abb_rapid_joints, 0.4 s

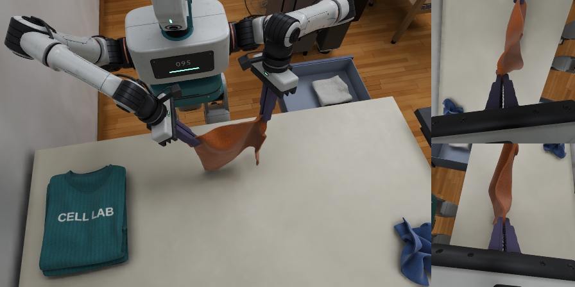R joints 150 26 -129 101 -22 54 -43, 420 -5 1083, 9 50 -86, 100 -4 8, 3. L joints 144 46 -103 100 -56 98 -16, 410 203 1146, 22 -8 -97, -93 -33 -19, 4. Torso joints 278. Base. Camera 843 -6 1871, -45 7 -89, 18 98 -2
T_ROB_R: MoveAbsJ [150.1,25.5,-128.6,101.5,-22.3,53.7,-43.5], vmax, fine, tool0;
T_ROB_R: g_MoveTo 3.4;
T_ROB_L: MoveAbsJ [143.9,45.6,-102.9,99.8,-56.5,98.3,-15.9], vmax, fine, tool0;
T_ROB_L: g_MoveTo 4.1;
Set_torso [277.6];
Set_base [0.0,0.0,0.0];

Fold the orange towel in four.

T_ROB_R: MoveAbsJ [151.7,22.0,-122.4,95.3,-29.5,67.5,-36.2], vmax, fine, tool0;
T_ROB_R: g_MoveTo 0.1;
T_ROB_L: MoveAbsJ [140.8,47.1,-101.3,97.7,-55.2,99.8,-29.9], vmax, fine, tool0;
T_ROB_L: g_MoveTo 6.1;
